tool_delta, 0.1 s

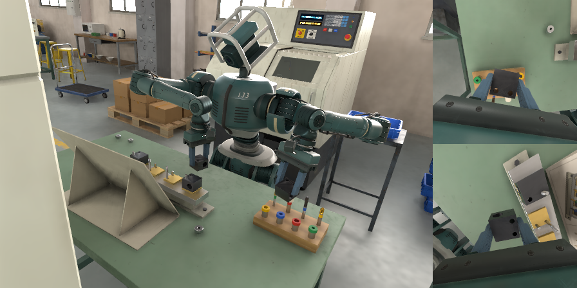R -35 499 956, 0 100 0, -77 0 -64, 50. L 232 448 724, -18 97 -13, -61 -1 79, 50. Base. Camera 631, 2 41 91, 100 -6 0

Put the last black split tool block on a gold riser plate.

R461537482500500551488 L500500498500500500488
